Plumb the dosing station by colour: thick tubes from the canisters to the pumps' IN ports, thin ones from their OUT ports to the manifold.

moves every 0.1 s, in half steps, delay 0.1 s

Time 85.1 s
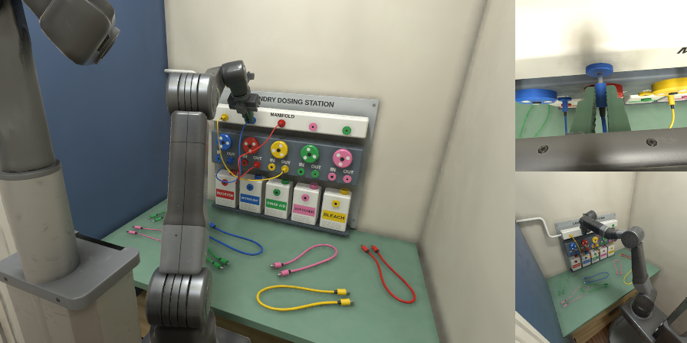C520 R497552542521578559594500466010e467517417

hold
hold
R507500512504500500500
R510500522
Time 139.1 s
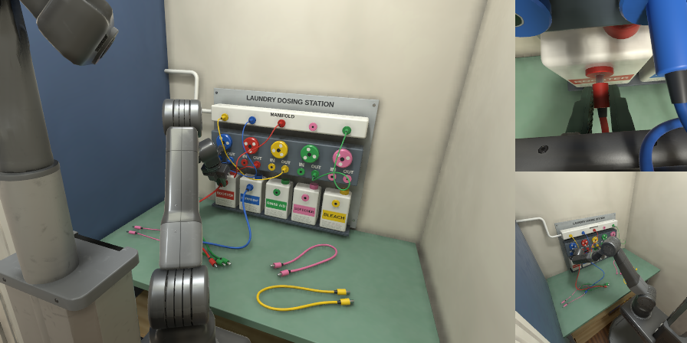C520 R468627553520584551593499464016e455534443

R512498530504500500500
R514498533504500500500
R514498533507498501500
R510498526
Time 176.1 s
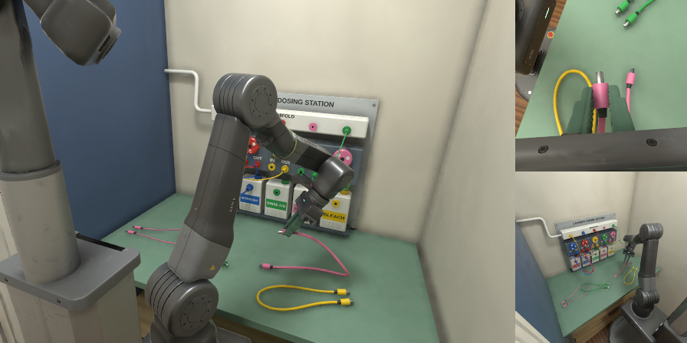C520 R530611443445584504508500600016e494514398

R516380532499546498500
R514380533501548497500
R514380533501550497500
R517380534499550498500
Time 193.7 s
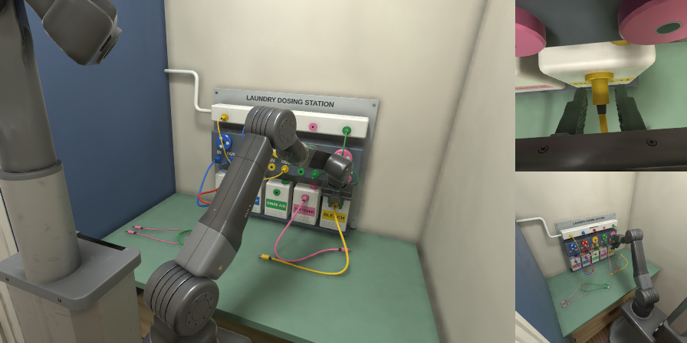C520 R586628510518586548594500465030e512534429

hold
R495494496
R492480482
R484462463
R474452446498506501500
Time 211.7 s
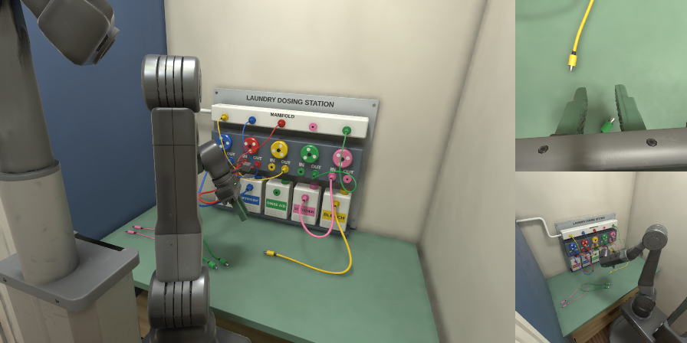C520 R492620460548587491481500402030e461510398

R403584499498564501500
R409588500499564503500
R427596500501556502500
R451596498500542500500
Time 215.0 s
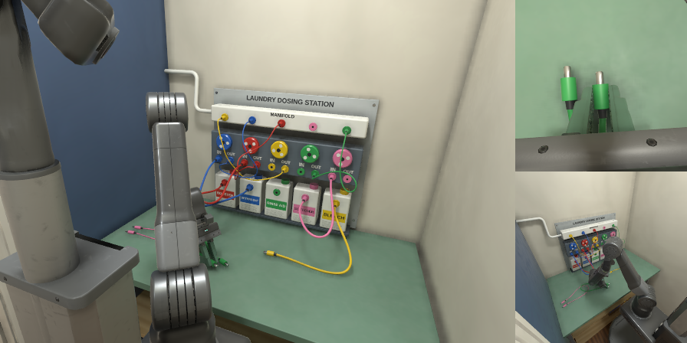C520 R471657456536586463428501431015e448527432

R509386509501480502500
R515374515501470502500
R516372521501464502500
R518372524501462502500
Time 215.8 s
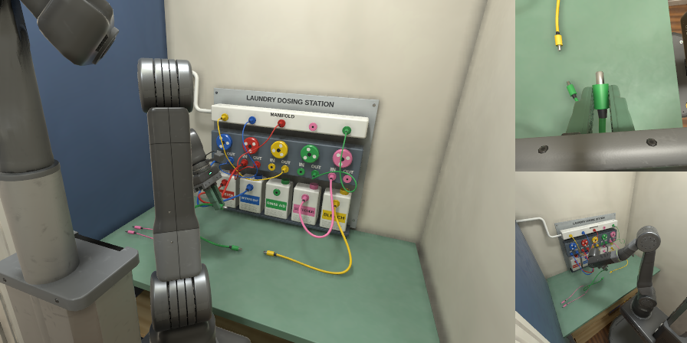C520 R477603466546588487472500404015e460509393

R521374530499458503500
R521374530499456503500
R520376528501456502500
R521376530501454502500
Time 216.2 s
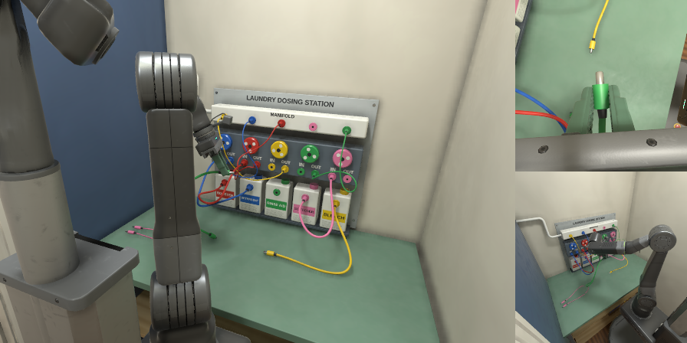C520 R482575472546589502504500400016e464507381

R525386529499450503500
R536442528498440501500
R543508524500434500500
R544566517500440500500
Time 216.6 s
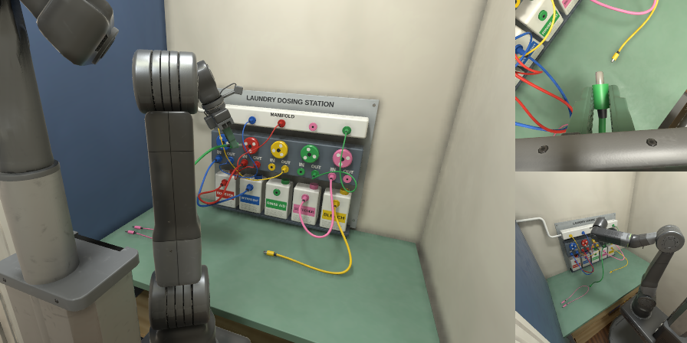C520 R489563478540589520546500411016e466507375

R541606507500450500500
R539624504500456500500
R536626503500458500500
R534626504500460500500
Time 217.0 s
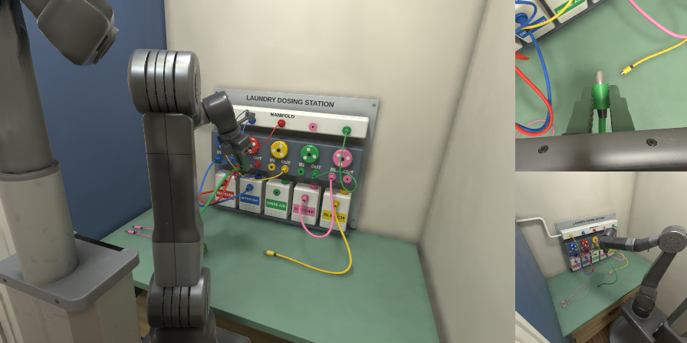C520 R498587480531589533574499433016e467507374

R535628506501462502500
R537626514501462502500
R540620523502464499500
R542600547502472499500
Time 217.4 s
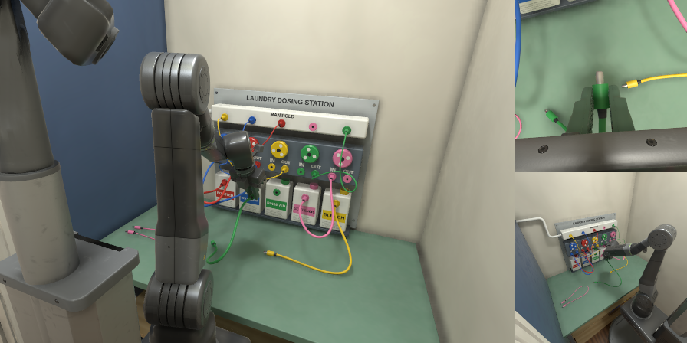C520 R506614484520589541590500457016e469508389

R545576573500480500500
R545548598500490500500
R544526613
R542516614
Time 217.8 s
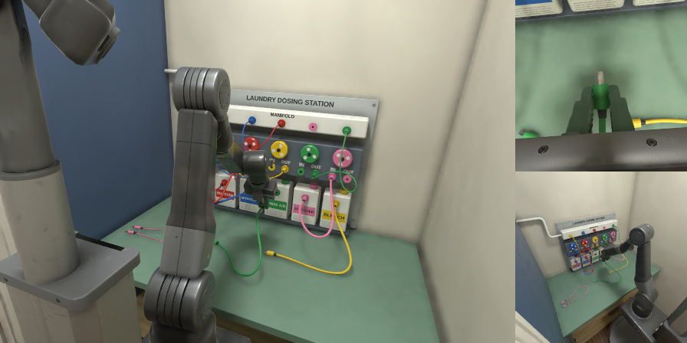C520 R516625504516589543594500465016e476515414

R540512606
R529508582
R518506554
R509502525
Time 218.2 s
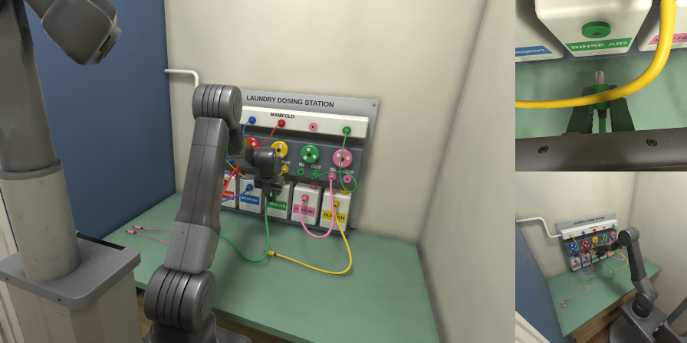C520 R523628522516589543594500465016e480523428

hold
hold
hold
hold
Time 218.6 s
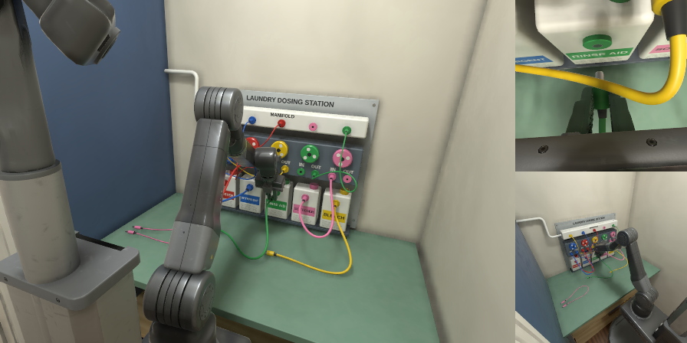C520 R524628523516589543594500465016e480524429

hold
hold
R504496507
R508494518
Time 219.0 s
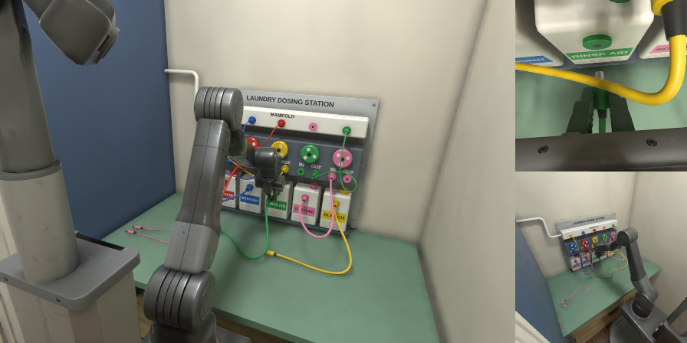C520 R524628524516589543594500465016e481524430

R509496525
R510496522498500501500
R507496517
R506498515
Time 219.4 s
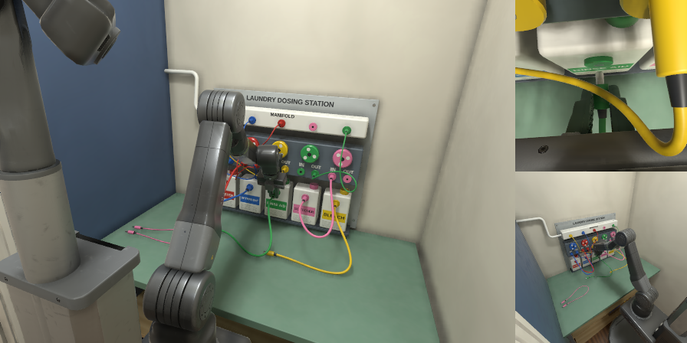C520 R526628529516589543594500465016e482527433

R505498513
R506498510
hold
hold
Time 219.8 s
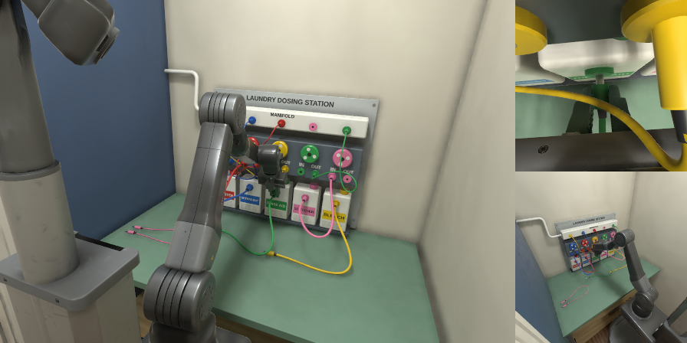C520 R526628531517588544593500464016e482528434

R502496503
hold
hold
hold
R505498513500498500500
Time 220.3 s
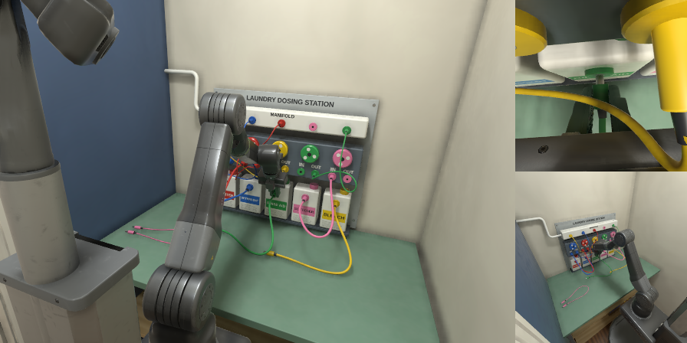C520 R526628531517589543593500464016e482528435

R508498523502498499500
R512498530502498499500
R514496538503498498500
R514498538
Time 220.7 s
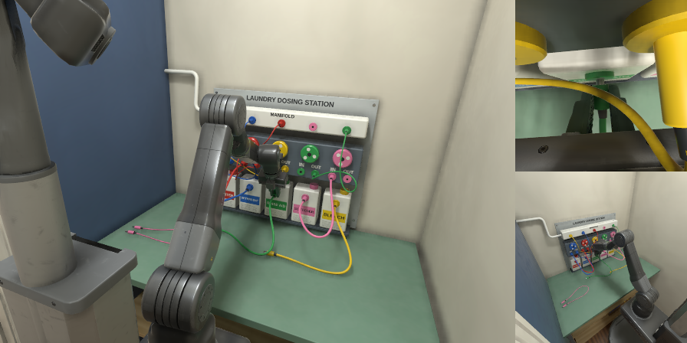C520 R527628532517589543593500464016e483529436

R514496533
R509496520502498499500
R504496507500498500500
R501496502
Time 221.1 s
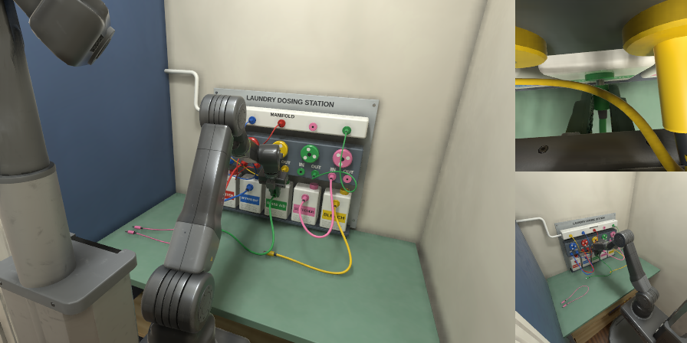C520 R527628532516589543593500464016e483529436

R500496500500498500514
hold
hold
hold
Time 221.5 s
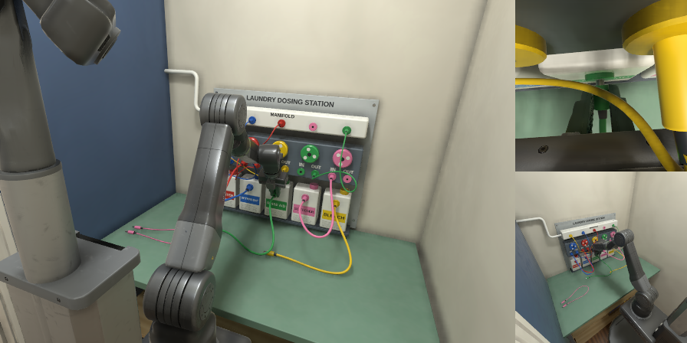C520 R527628532516589543593500464022e483528435

hold
hold
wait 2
R501496497498500501493
R500498496
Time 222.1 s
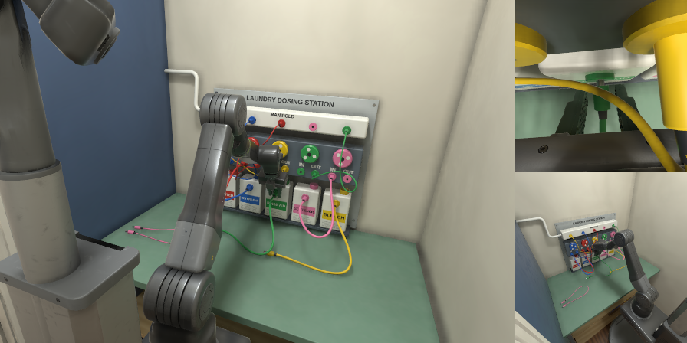C520 R527628532517588544594500465030e482528435

R494498485
R490496474
R488496466
R489498467
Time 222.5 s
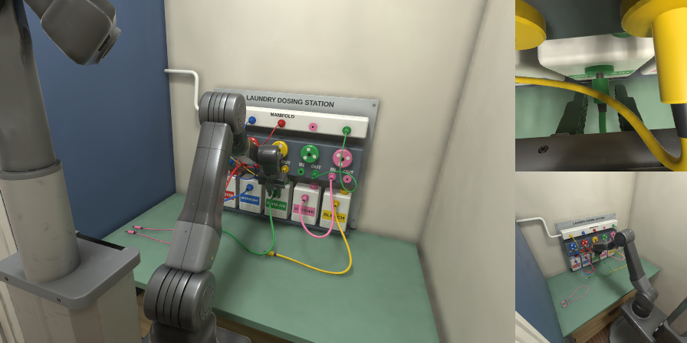C520 R526628529516589543594500465030e481526432

R493498479
R497500490498500501500
hold
R499500498500500500477
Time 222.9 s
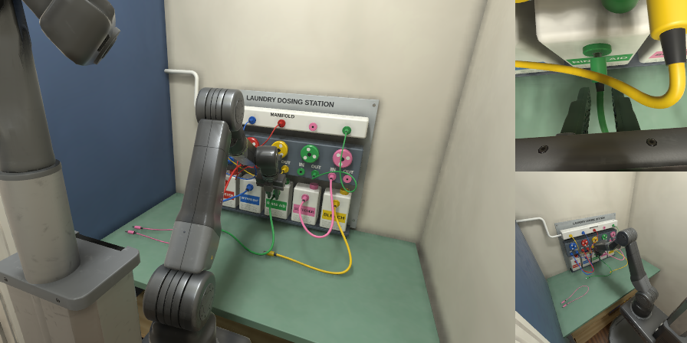C520 R524628525516589543594500465023e481525430

R499498498
hold
hold
hold
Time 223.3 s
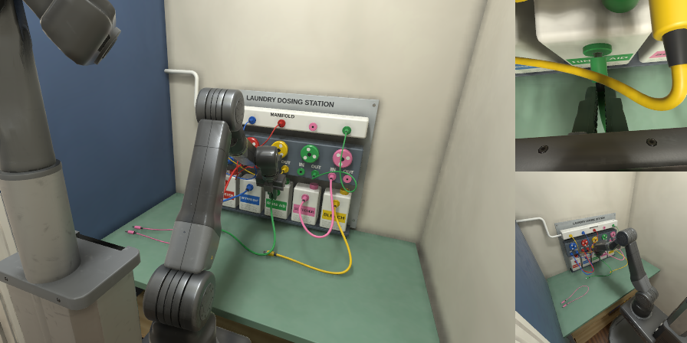C520 R524628525516589543594500465007e481525430

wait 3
R499496498
hold
hold
R501496506
R503496514
R507496521
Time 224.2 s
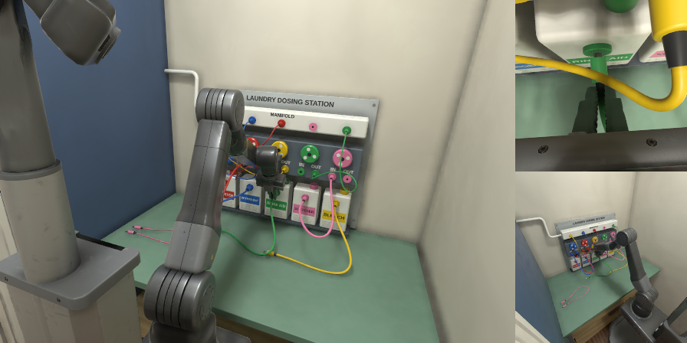C520 R524628525516589542593500464007e481525431

R510496526503498498500
R511496533
R512498534
R510498531
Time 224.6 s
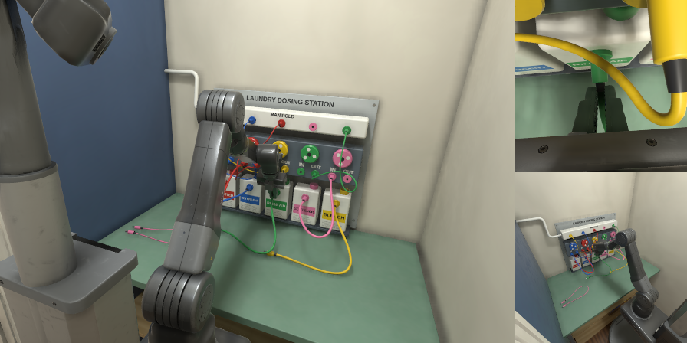C520 R525627527515590540594500465007e482527433

hold
hold
hold
hold
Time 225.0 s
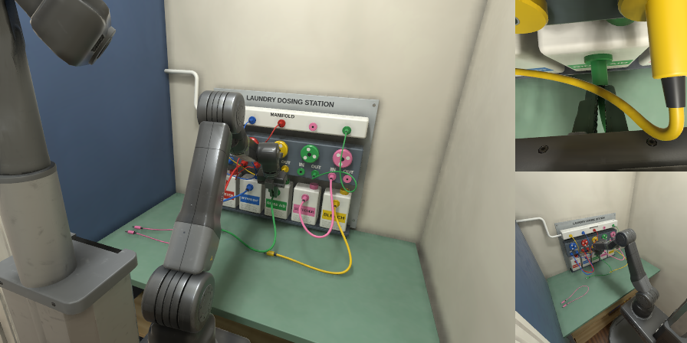C520 R525627527515590540594500465007e482527433

R508504523
R502500512
R497496499
R497496495
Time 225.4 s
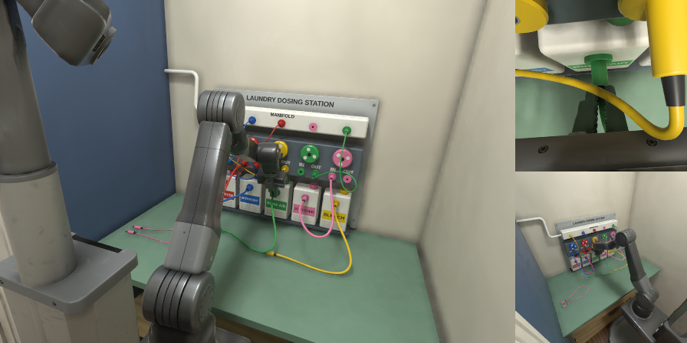C520 R525627527516590541594500465007e481526432

R496496493503500498522
hold
hold
R498498497
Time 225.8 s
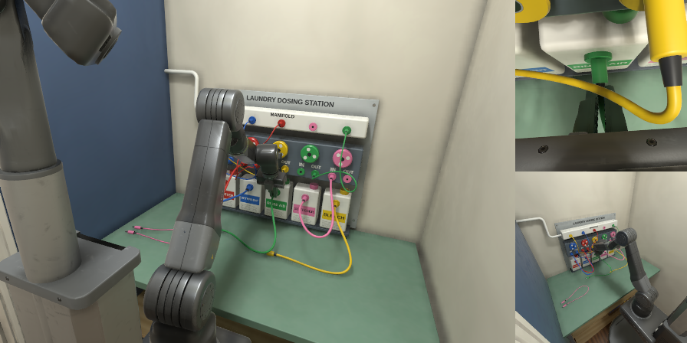C520 R525626527517589543593499465015e481525431

hold
hold
hold
hold
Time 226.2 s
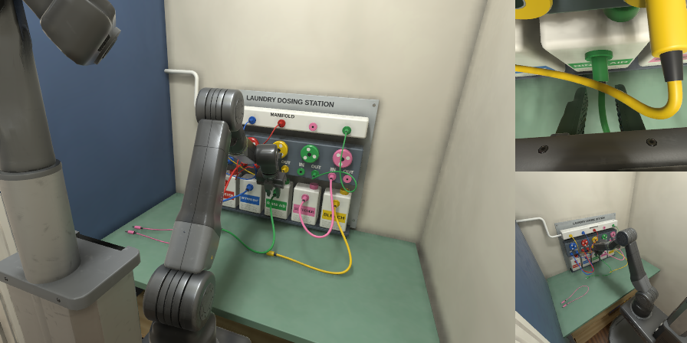C520 R525626526517589543594500465029e481525430

R494482481
R485468460
R472460442500490500500
R463468434500476500500
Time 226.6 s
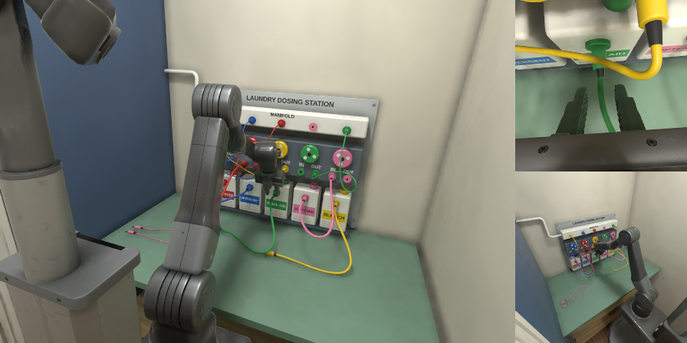C520 R521621519515589544595500468029e479520422

R455484431503460501500
R448500435503448501500
R446514448505444502500
R445526462508442502500
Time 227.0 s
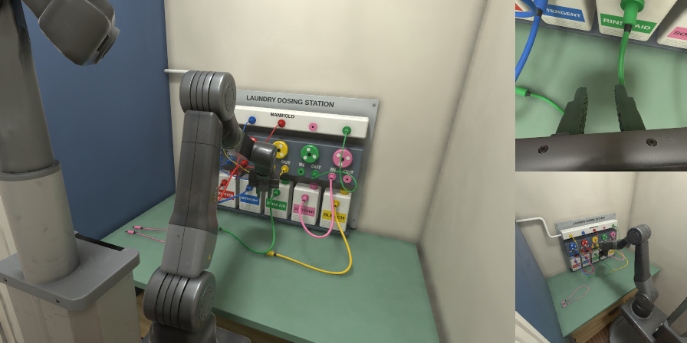C520 R511620506499587549600500502029e477514410

R446534473508442502500
R450538480511440503500
R449544487512436505500
R449550494513434507500
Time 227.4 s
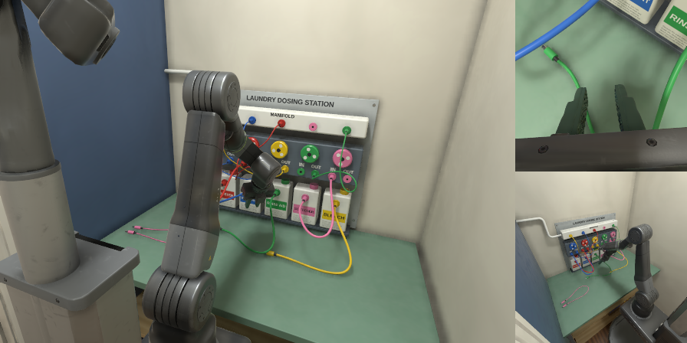C520 R499629501474583550589500546029e481516413

R446556505513432511500
R444560515514432513500
R444560522512440514500
R443558529509454511500
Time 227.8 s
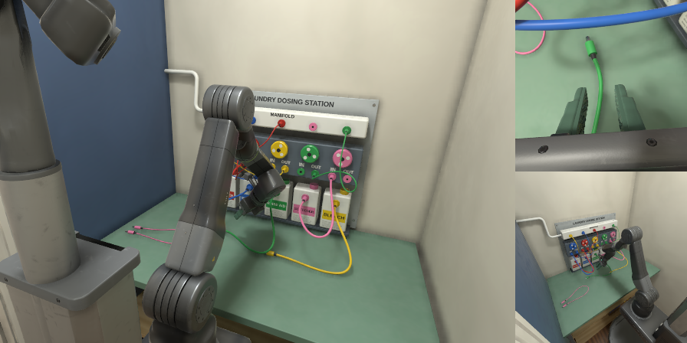C520 R487642504446575538557500582029e488526430

R442554535504472507500
R442548536502486503500
R451536532
R465524524
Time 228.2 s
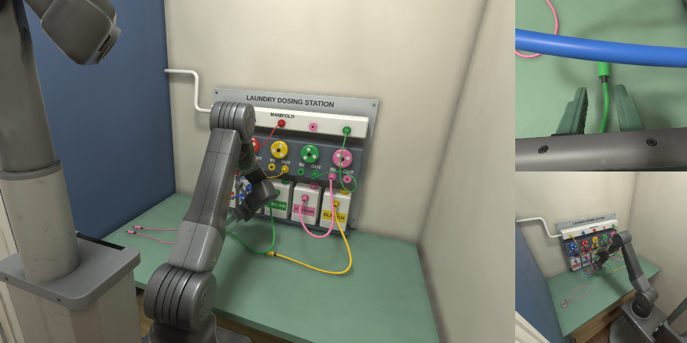C520 R475652512438572531545501589029e487535442

R482510512500502500500
hold
hold
hold
hold
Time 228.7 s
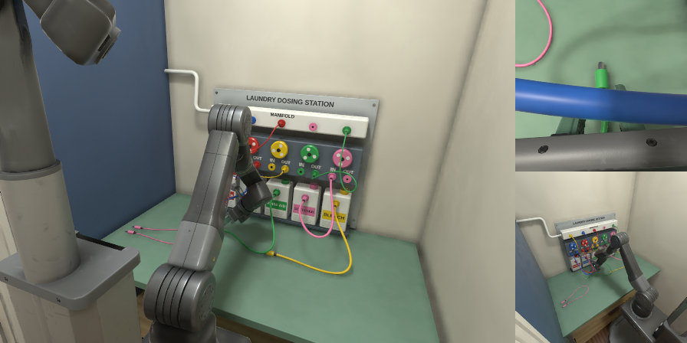C520 R473654514438572531546501589029e486536444

R487506505503502501500
R475514512504502503500
R471526514502502503500
R476530511502502503500
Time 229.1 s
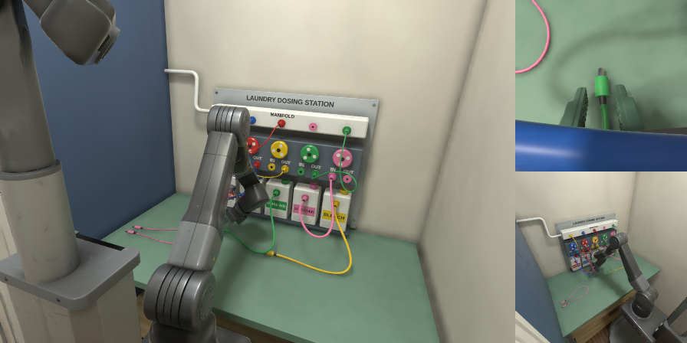C520 R469657516438571533547500588029e484538447

R485528506
R492520502502500499470
R496512500
R499504498500500500500
